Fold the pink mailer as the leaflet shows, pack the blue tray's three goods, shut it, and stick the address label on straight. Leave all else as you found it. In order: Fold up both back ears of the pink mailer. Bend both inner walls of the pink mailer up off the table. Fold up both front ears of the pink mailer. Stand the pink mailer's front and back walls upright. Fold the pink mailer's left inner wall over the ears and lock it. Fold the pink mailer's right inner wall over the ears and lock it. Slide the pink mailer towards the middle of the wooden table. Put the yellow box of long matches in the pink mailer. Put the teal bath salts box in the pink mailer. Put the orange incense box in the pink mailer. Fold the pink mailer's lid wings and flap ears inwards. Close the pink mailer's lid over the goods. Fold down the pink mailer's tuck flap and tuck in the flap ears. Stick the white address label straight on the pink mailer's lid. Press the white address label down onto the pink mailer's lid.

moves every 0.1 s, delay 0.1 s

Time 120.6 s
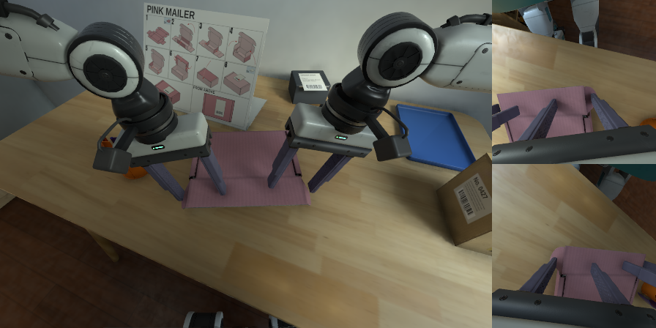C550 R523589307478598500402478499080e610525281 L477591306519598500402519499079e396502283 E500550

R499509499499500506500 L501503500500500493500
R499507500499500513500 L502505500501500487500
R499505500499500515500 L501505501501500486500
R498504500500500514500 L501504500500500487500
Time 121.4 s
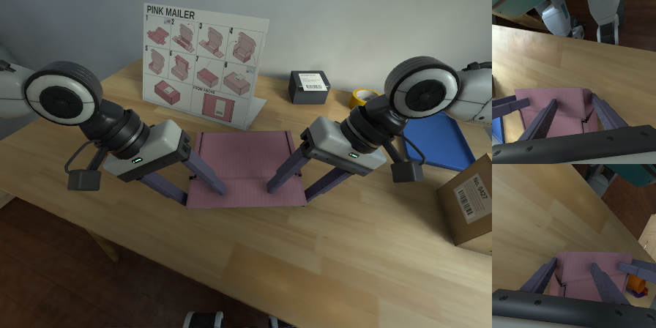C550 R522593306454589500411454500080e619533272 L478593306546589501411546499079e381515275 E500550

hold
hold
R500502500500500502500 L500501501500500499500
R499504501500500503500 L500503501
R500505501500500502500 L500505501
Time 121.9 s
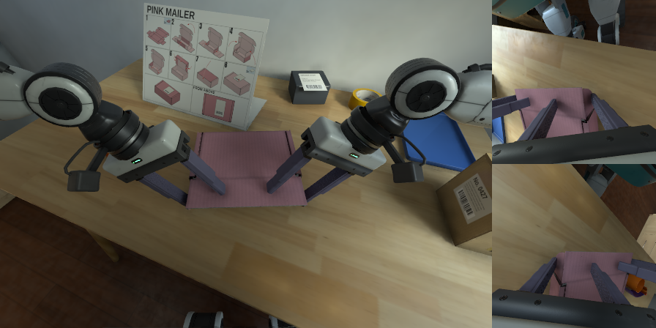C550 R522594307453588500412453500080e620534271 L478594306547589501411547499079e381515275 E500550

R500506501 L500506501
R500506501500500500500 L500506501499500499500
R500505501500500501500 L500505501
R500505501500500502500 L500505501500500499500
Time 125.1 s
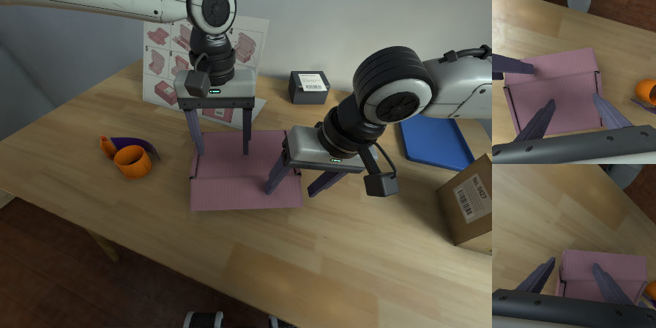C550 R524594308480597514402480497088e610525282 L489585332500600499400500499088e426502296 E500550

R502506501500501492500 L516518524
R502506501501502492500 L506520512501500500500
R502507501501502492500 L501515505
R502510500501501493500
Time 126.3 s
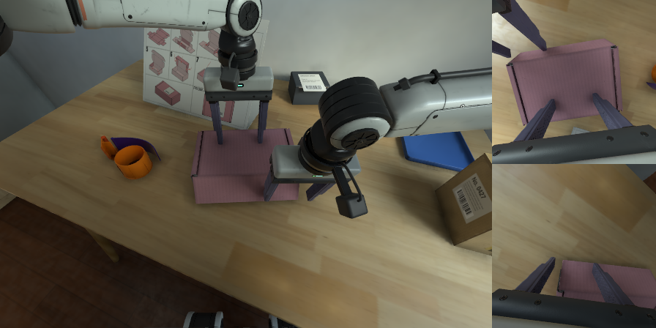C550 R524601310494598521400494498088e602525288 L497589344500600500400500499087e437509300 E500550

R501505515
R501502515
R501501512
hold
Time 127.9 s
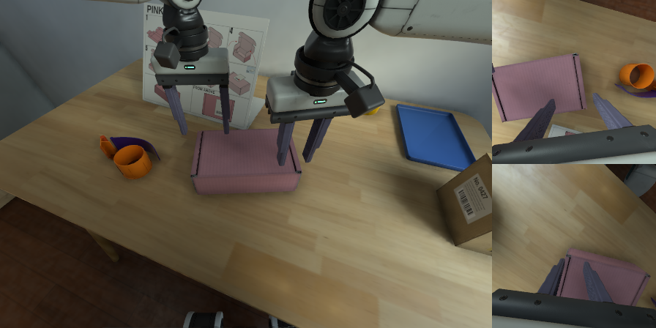C550 R525578322504599510402505483044e594514290 L474580343500600500400500500088e418502294 E500550

R518484558518472483500 L479496497500528501500e483503495
R524486551519472482500 L481497497499534500460e483505495
R529487547520471482500 L482497496499536500475e484505495
R532488545520470482500 L482497496500537500500e484505494
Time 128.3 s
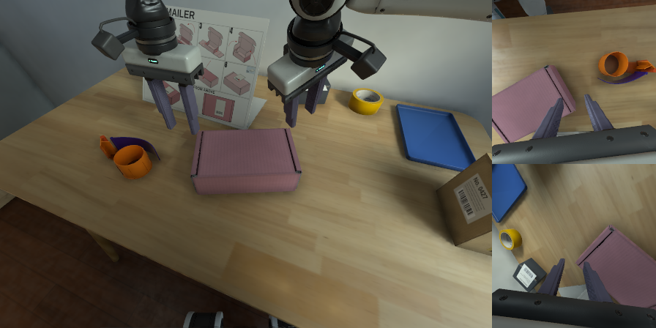C550 R533571346518590538421537451044e590509290 L463578342500600500408500539048e408503291 E500550

R532488544520471482500 L481497497500537500500e484506494
R531488542519471482500 L481497496500537500500e484506494
R529488541518471482500 L481497496500537500500e484506493
R526492539518472483500 L482497496500537501500e486506493
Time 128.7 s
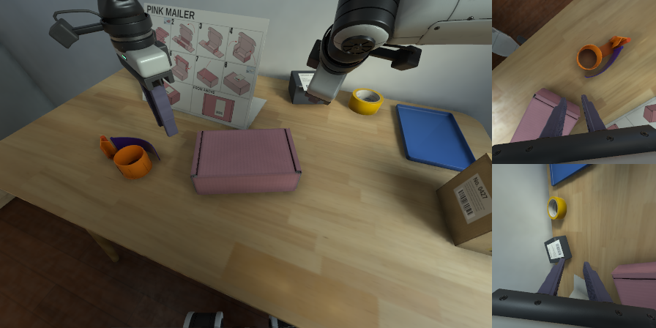C550 R548566365516570570462570439044e603511283 L455576340500600500443500582035e401506288 E500550

R520506536514478487500 L482497496500536501500e487505493
R515520532509486492500 L483497497500533500500e487505493
R508527525505493496500 L489499498499521500500e493503496
R503527516
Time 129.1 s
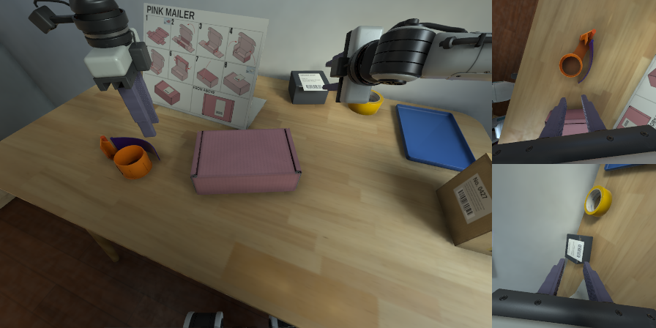C550 R557568381503552586497586448044e612518277 L447575339500600500493500600035e394508285 E500550

R500517508
hold
hold
hold
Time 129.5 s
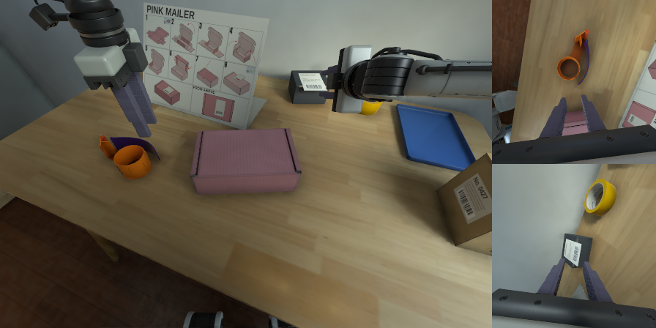C550 R558575386502550587499587450044e612522279 L446575339500600499499501600035e394508285 E500550

R500506510
R500512520
R501516527
R501517529e484507514
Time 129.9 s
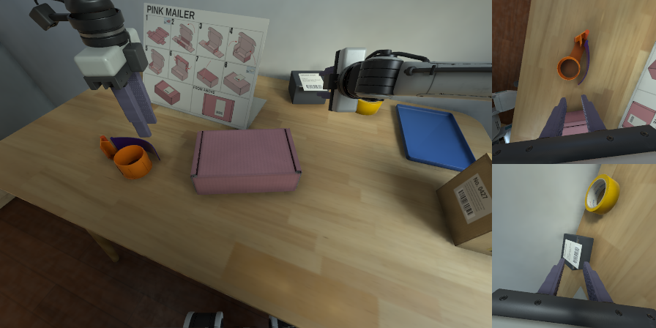C550 R558578392502550586499586450044e609524281 L446575339500600499499501600035e394508285 E500550

R501515526
R500512521
R500510517
R500508514
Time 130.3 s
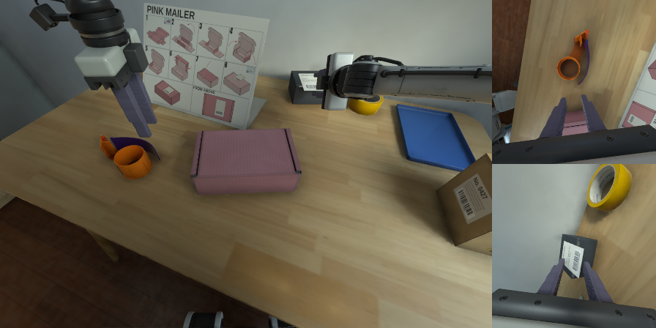C550 R559584402502550586499586450044e603527287 L446575339500600499499501600035e394508285 E500550

R500505508
R500502503500500500460
R500500500500500500460
R500500500500500500460
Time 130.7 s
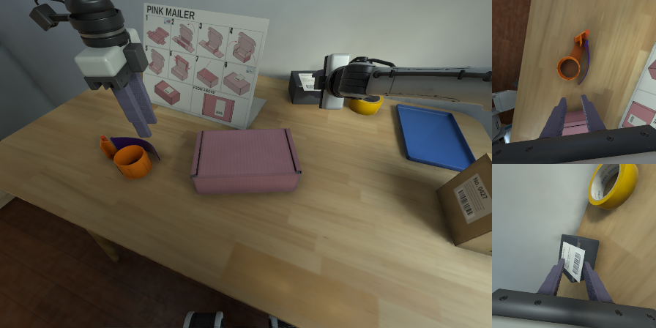C550 R559586405502550586499586450044e600529289 L446575339500600499499501600035e394508285 E500550

hold
R500500500500500500461
hold
hold
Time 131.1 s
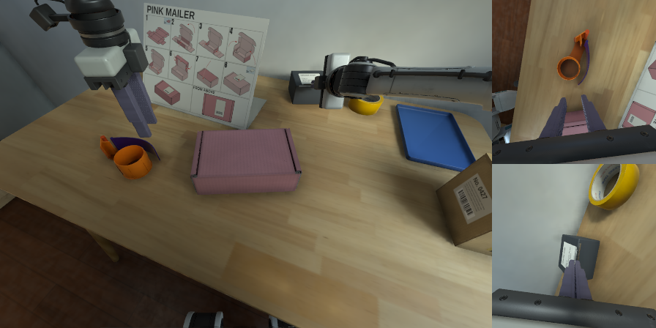C550 R559586406502550587499587450000e600529289 L446575339500600499499501600035e394508285 E500550

hold
R500501498
R500497495
R500493490
R500489484
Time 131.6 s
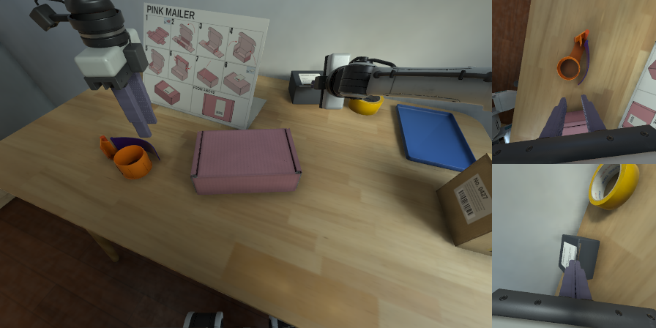C551 R559586405502550587499587450000e600529289 L446575338500600499499501600035e394508285 E500550

R500486483
R500486479
R500485475e514488487
R500485473
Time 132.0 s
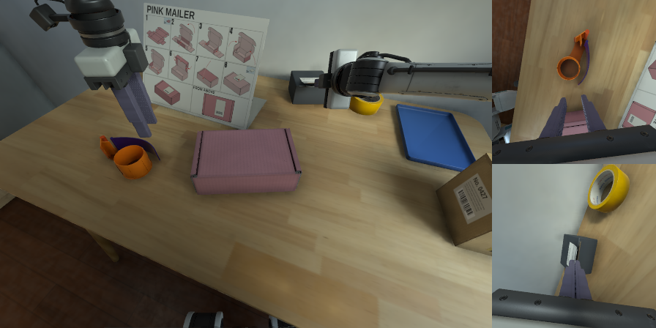C550 R559580397502550586499587450000e606526285 L446575339500600499499501600035e394508285 E500550

R499485473
R495486473
R489487472
R476490469500499500500
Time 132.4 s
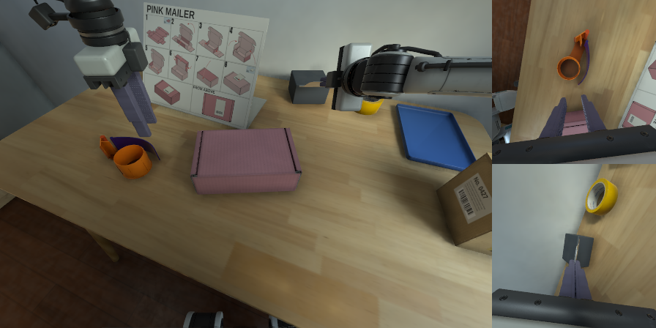C550 R558573385502550587499587450000e611521279 L446574339500600499499501600035e394508285 E500550

R464492465e492490505
R455494463500499500500e481488513
R451495463e474489518 L501500500
R450496463499499500500e469490520 L507498501
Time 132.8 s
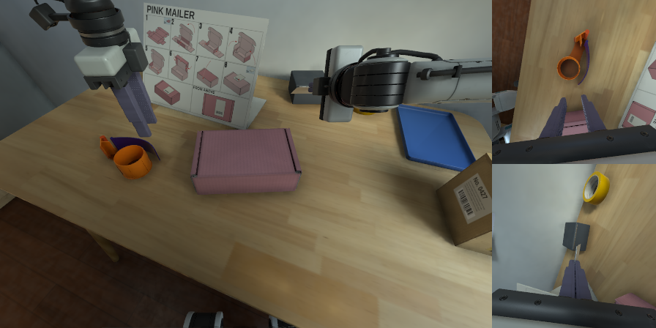C550 R543569370501550587499587450000e608517281 L446575339500600499499501600035e394508285 E500550

R449495462e464490521 L514496501
R449495462500499500500e459491521 L522495502
R451497462500498500500e455491518 L528493503500499500500
R458499458e456493515 L530493502
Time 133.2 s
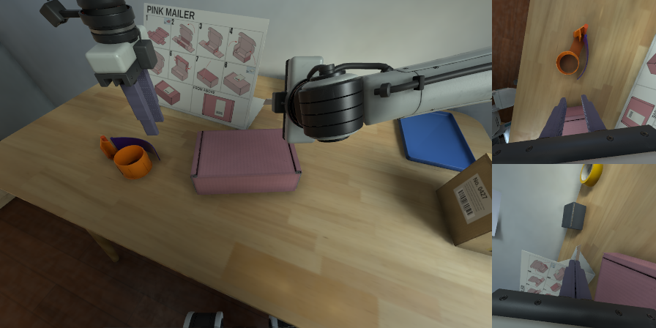C550 R520567354499550587500587450000e593513290 L452573339500600499499501600035e398507287 E500550

R467499454e459494511 L528493502
R481502458e470496507 L522494502501499499500
R494503468e482497503 L516496501
R499502483e494500502 L509498501
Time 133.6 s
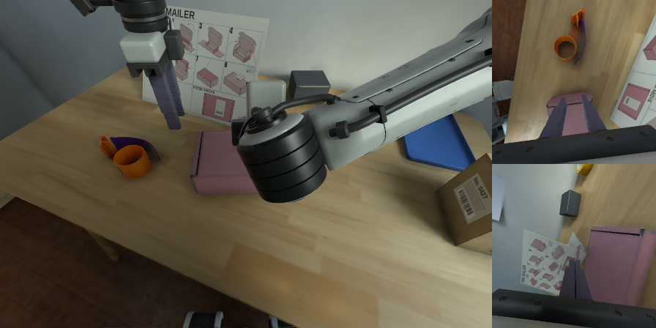C550 R505567335498550587501587450000e575511296 L464570340500600499498501600035e407505291 E500550

Re499501501
hold
L499500500
hold
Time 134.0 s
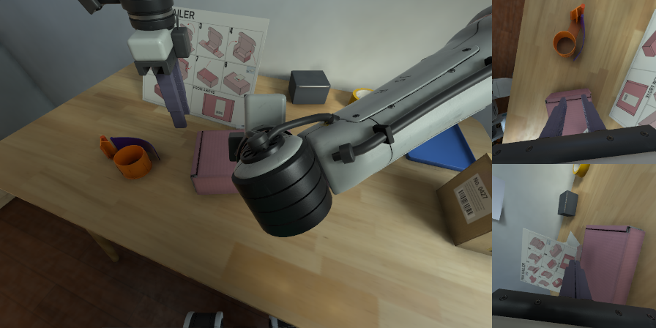C550 R505567331498550586501586450000e573511296 L466570340500600500497500600035e409505292 E500550

hold
R501509502 L510501500
R501518503 L521503501
R501521498 L531506503
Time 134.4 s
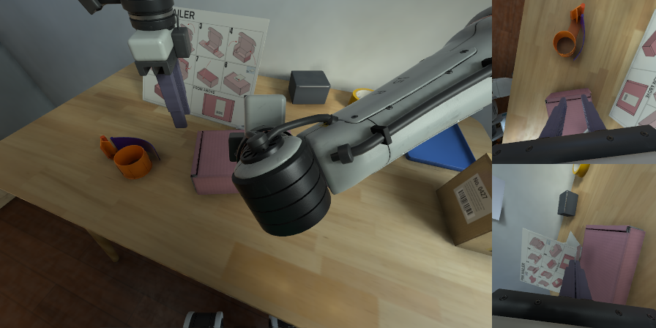C550 R505569331498550587501587450000e574511296 L468570340500600500498500600035e410505292 E500550

R500519492 L538507503
R500518489 L543506503e536501511
R500517491 L544507503e540501510
R500516493 L544509503500500500500e540505509
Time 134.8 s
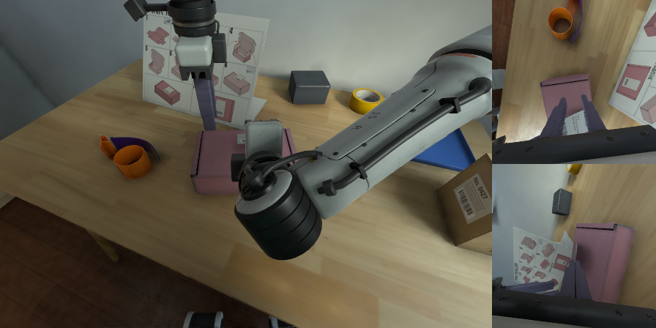C550 R505578329498550587501587450000e570517299 L484572341500600500498500600035e423506297 E500550

R500514495 L542513503e538508508
R501513496 L534521502
R500511497 L524526501
L512525500
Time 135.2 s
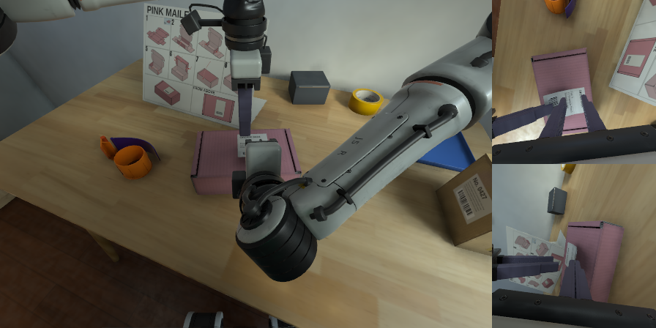C550 R505584326498550587501587450000e567521300 L501579341500600499498501600035e439509300 E500550

R500502500 L504520500
R500500500 L501517499
L500516500
L499512500
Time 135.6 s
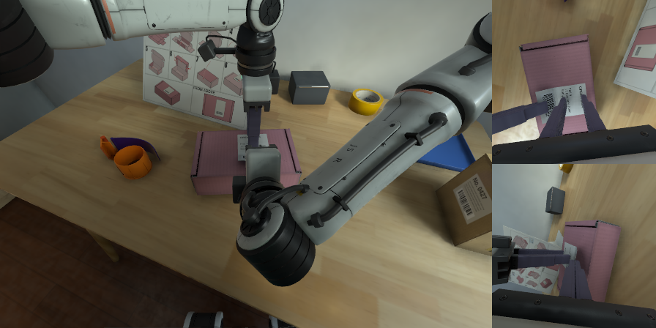C550 R505586326499550587501587450000e567522300 L505589341500600499498501600035e442514302 E500550

L499514501
hold
R500498501500500500514
R500496501
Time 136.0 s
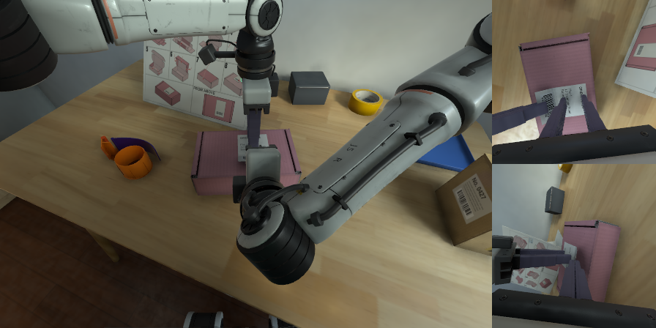C550 R505587326499551586501586449000e567522301 L505589341500600499498501600035e442515302 E500550

R500495500498500500500
R500496495493500500500
R500497489488499499500
R501496487482500499500e519488495 L499514501
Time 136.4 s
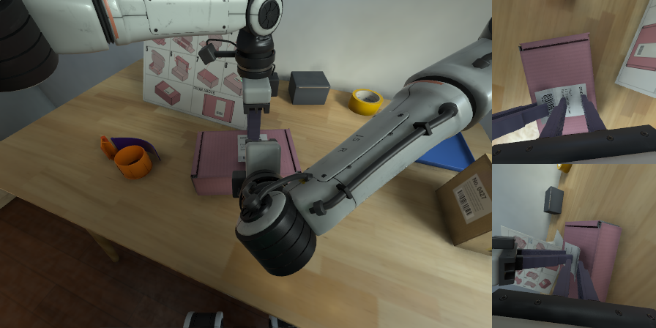C550 R505585326499555584501584445014e569521300 L505589341500600498498502600035e442515302 E500550

R505495486477500499500e525488492 Le499501500
R521492490475500499500
R539489496475500499540
R550487501476500499540
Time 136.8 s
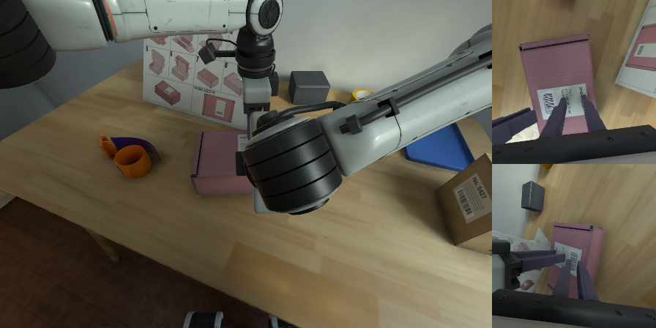C550 R509581320499578562502562422014e582516296 L505589341501600499498501600035e442514302 E500550

R555487504478500499540 L499513500
R556488510483500499540 L499505499
R556489514487500499538 L500497497
R555489515489500498500 L500495488
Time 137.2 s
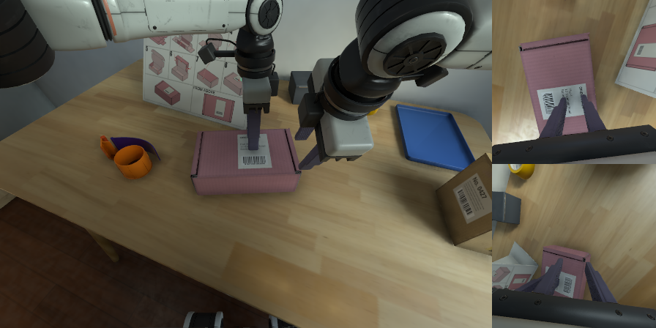C550 R532575321498594535502535406054e606518283 L505589341500600499498501600035e442514302 E500550

R553489514490500498500e522502479 L500496482
R544491512492500499500e515500484 L500505486
R532494509494500499500 L500512494
R517498505 L500512498
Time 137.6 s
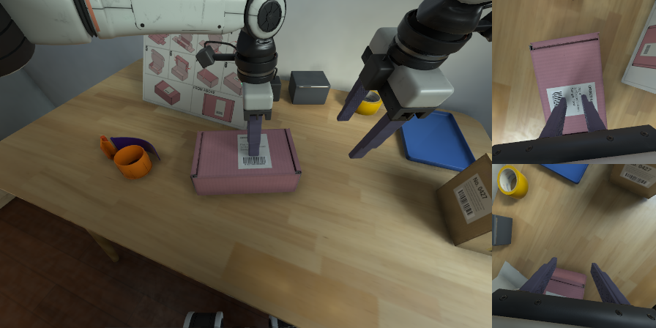C550 R554570326498598520502520402080e617520273 L505588335500600500498500600035e439512301 E500550

R505500502 L500512499
L500513499
hold
hold
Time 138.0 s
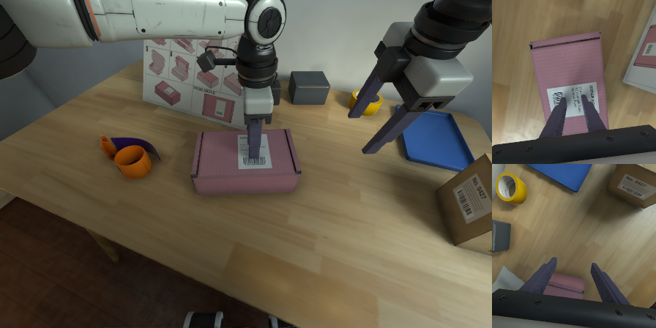C550 R559570327499598517502517402080e618520272 L505589335500600500498500600035e439513302 E500550

L500511499
L500504498
L500496495e499494498
L500494488
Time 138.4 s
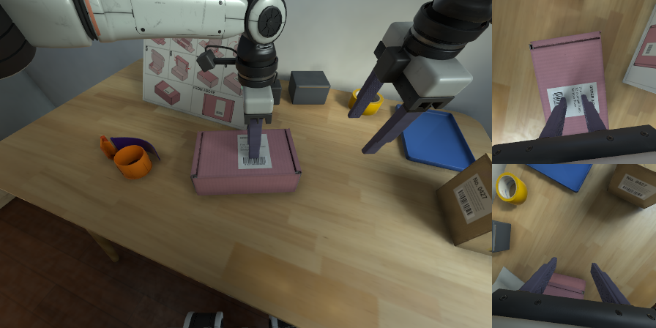C550 R559570327500598517502517402080e618520271 L505589334500600500498500600035e438512301 E500550

L500496485
L501505488
L501512494
L500512497
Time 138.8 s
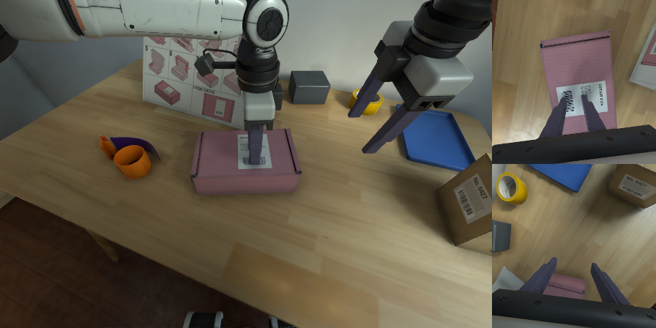C550 R559569327499598517502517402080e618520272 L505589329500600500498500600035e437510300 E500550

L500512498
L500513498
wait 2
L500511498
L500499498
L497484498499500500540e497490496
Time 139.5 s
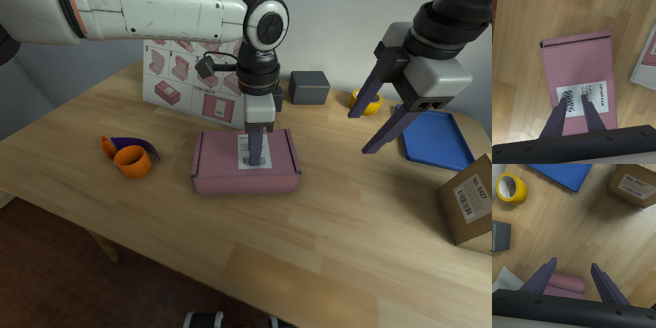C550 R559570327500598517502517402080e618520272 L505589330500600500497500600035e437511301 E500550

L485467498500500500540e485482492
L470460497500500500540e471480489
L454471496500500500540e458485487
L444484494500500500521e449492484
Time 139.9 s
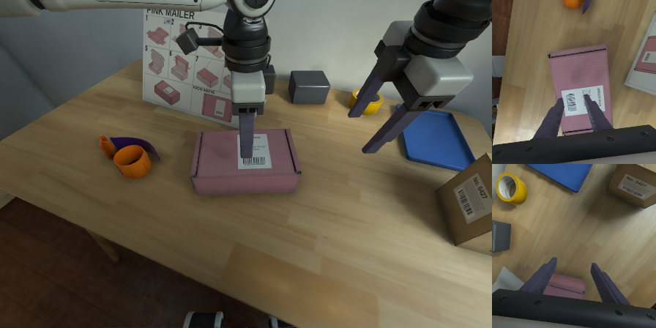C550 R559569327499598517502517402080e618520272 L498578328500600500498500600059e430505298 E500550

L441489494e447497481
L440489494e450500479
L440489493e453502476
L443490493e458504475
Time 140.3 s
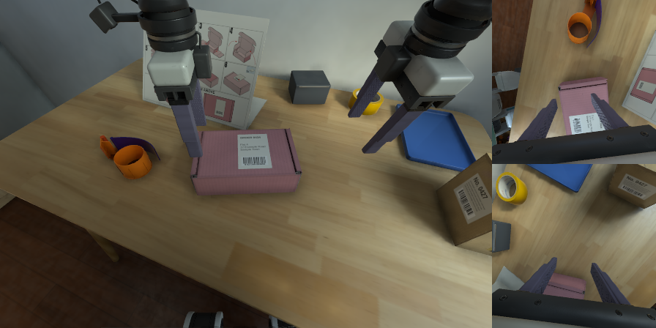C550 R559570327499598517502517402080e618520271 L470571326501600501498499600080e401503287 E500550

L452492495e467504478
L464494496e477504483
L480497498499500501500e489502491
hold
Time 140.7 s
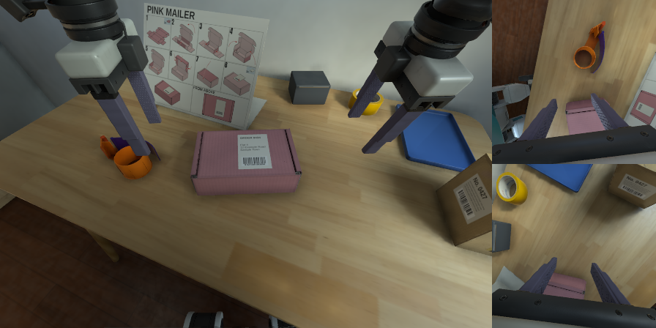C550 R559570327499598517502517402080e618520272 L452567324501600500498500600080e391504280 E500550

hold
hold
hold
hold
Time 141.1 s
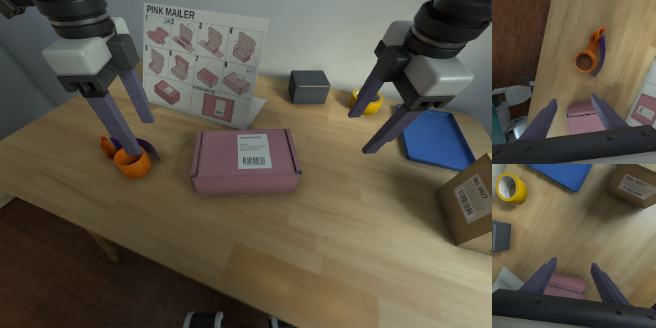C550 R559570327499598517502517402080e618520272 L450567324500600500498500600080e390504279 E500550

hold
hold
hold
hold
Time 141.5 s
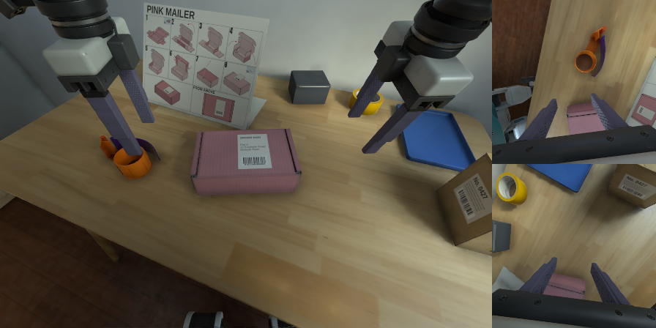C550 R559570327499598517502517402080e618520272 L450567324500600500498500600080e390504279 E500550

hold
hold
hold
hold
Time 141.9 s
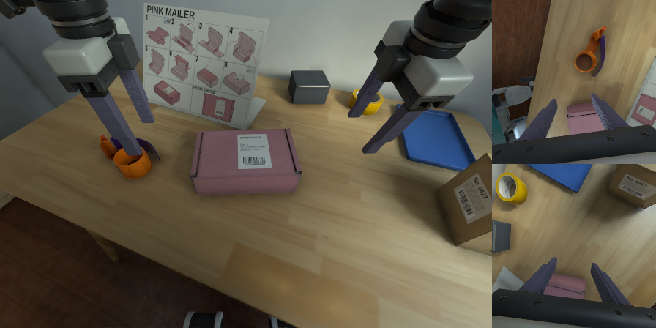C550 R559570327499598517502517402080e618520272 L450567324500600500498500600080e390504279 E500550

done
